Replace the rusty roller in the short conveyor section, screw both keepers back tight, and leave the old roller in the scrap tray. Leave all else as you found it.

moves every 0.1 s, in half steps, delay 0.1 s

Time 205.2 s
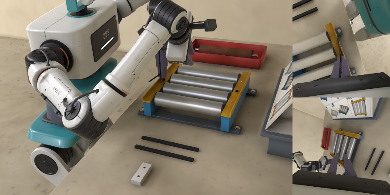C530 R526612501523571567477571433022e459612431 L506661569500600500428500569004e525588641

L496500504500612500500e503516508
L499500506500612500500
L499500506500612502500e501514508
L501500506500612502500
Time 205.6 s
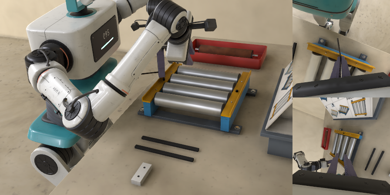C530 R526612501523571567478571433022e459612431 L506661570500600500504500600004e526591642

L503500506500612500500
L502500504500612500500e501514506
L504500504500614500500
L504500502500610500500
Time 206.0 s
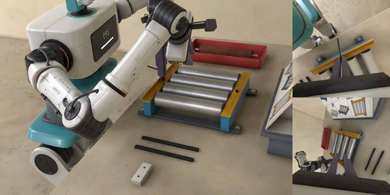C530 R526612501523571567477571433022e459612430 L506661572500600500570500571004e526595644

L504500502498590502500e498512504
L504500500498566502500
L502494500500528500500
L500490498500494500500
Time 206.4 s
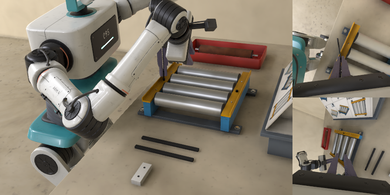C530 R526612501523571567477571433022e459612431 L508661572500600500599500511004e526597645

L498490498500466500500
L496496500500444500500
L496500498500418500500e498486496
L496500496500396500500
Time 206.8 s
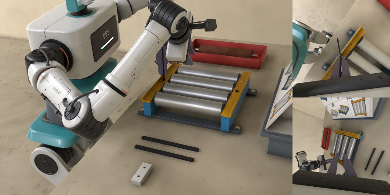C530 R526612501523571567478571433022e459612430 L507660572500600500592500539004e526596645

L495500494500388500500e497478494
L495500494500386500500
L495500494500384500500
L497500494500384500500e497480492
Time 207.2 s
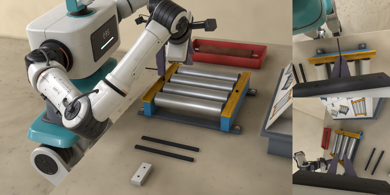C530 R526612501523571567477571433022e459612431 L506660571500600500542500591004e526592644

L501500494500386500500
L503498494500384500500
L503500494500384500500e497480492
L503500494500386500500
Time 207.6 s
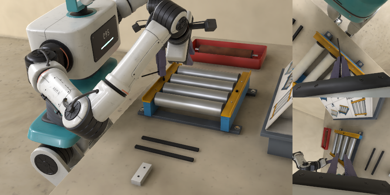C530 R526612501523571567477571433022e459612431 L506660569500600500457501590004e525589642

L506500495500386500500
L506500497500384500500e496482496
L506500499500384500500
L506498499500384500500e492480501
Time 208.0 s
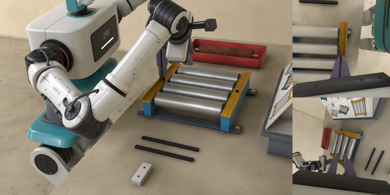C530 R526612501523571567477571433022e459612431 L507660568501600500401501515004e525584641

L508500501500384500500
L506500503500386500500e490482505
L505500506500386500500
L505500506500384500500
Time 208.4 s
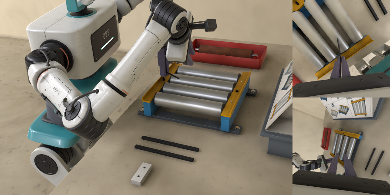C530 R526612501523571567477571433022e459612431 L509660569500600501425501434004e523580641

L503500506498384500500e487480507
L503498506498384500500
L501498506500386500500
L499500506500390500500e486480503
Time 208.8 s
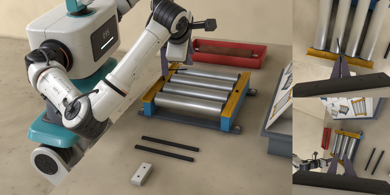C530 R526612501523571567478571433022e459612431 L509660570500600500492500400004e520576643

L499500506500408500500
L498500504500432500500
L498504502500464500500
L498508500500488500500
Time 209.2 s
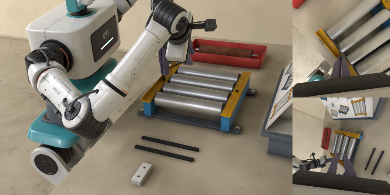C530 R526612501523571567477571433022e459612431 L509660571500600500560500420004e518573643

L500508500
L500508500
hold
hold
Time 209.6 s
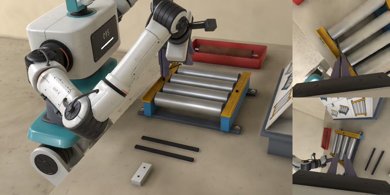C530 R526612501523571567478571433022e459612431 L509661571500600500562500421004e518574643

L500502498500526500500
L502500496500556500500
L501500494500584500500e508510497
L501500492500606502500
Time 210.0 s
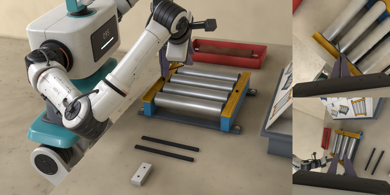C530 R526612501523571567477571433022e459612431 L509661571500600500538500407004e519575643

L499500492500616500500
L497500492498616500500e510518499
L497500492498616502500e508514497
L495500492500618502500e510516495
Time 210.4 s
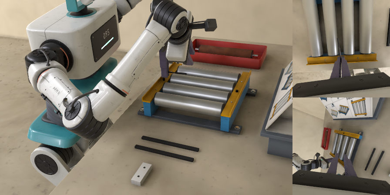C530 R526612501523571567477571433022e459612431 L509661570501600500464501407004e522578642

L493500495500618500500e510518497
L494500497498616500500
L494500497500616500500
L492500499500618500500e508516497
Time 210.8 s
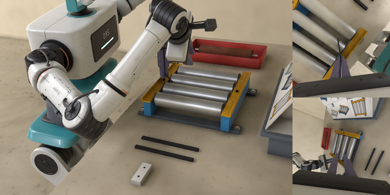C530 R526612501523571567477571433022e459612431 L508661569500600500402500479004e524582641

L492500501500618500500e504512502
L492500503500616500500e504516504
L494500503500616502500e505518506
L494500505500618502500
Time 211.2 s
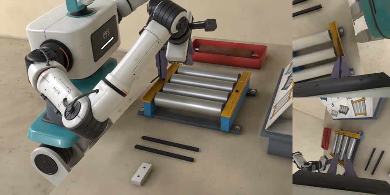C530 R526612501523571567477571433022e459612431 L507661569501600500422501563004e525586641

L496500504500618500500
L497500506500616500500e501514508
L499500506500616502500
L501500506500618502500
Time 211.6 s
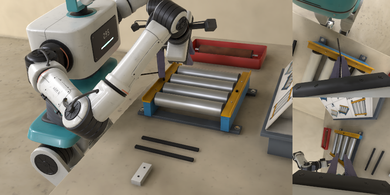C530 R526612501523571567477571433022e459612431 L506661570501600500488500599004e526590642

L503500506498618500500e499518508
L503500506498616500500
L504500504500616500500e501514506
L504500502500614500500
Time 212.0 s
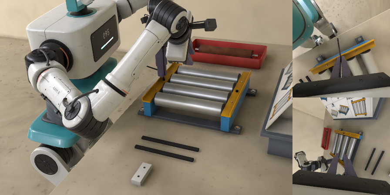C530 R526612501523571567478571433022e459612431 L506661572500600500569500572004e526594644

L504500502500594500500
L504500500500566500500e500504504
L502494500
L500490498500496500500
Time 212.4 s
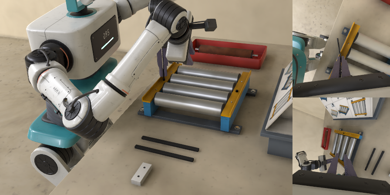C530 R526612501523571567477571433022e459612431 L508661572500600500600500508004e526596645

L498490498500466500500
L496496500500444500500
L496500498500418500500
L496500496500396500500e498482500
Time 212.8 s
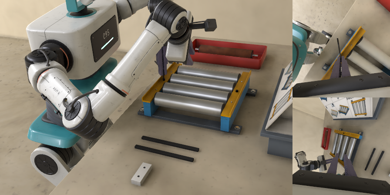C530 R526612501523571567478571433022e459612431 L507660572500600500592500538004e526595645

L495500494500386500500
L495500494500386500500
L497500494500386500500e499484494
L497500494500384500500
